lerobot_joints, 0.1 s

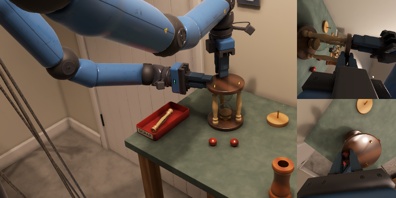R joints -20 49 43 0 -92 -135, 659 -7 168, 0 0 -100, -42 -91 0, 23. L joints -2 18 51 101 -64 -24, 609 4 146, 45 -89 0, 0 0 100, 13. Torso joints 787. Base. Camera -96 -718 718, 46 72 -52, 79 -60 -12
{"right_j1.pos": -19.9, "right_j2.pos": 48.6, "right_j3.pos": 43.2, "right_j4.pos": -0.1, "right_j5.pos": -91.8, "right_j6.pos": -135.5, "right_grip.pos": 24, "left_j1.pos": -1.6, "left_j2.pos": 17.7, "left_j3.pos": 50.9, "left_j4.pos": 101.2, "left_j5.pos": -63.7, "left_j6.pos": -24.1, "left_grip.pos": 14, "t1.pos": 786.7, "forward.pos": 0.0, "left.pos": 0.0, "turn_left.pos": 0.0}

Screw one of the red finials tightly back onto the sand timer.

{"right_j1.pos": -19.8, "right_j2.pos": 48.7, "right_j3.pos": 43.0, "right_j4.pos": 0.0, "right_j5.pos": -91.9, "right_j6.pos": -108.5, "right_grip.pos": 0, "left_j1.pos": -1.7, "left_j2.pos": 17.7, "left_j3.pos": 50.9, "left_j4.pos": 101.3, "left_j5.pos": -63.7, "left_j6.pos": -24.0, "left_grip.pos": 1, "t1.pos": 786.8, "forward.pos": 0.1, "left.pos": 0.1, "turn_left.pos": 0.0}
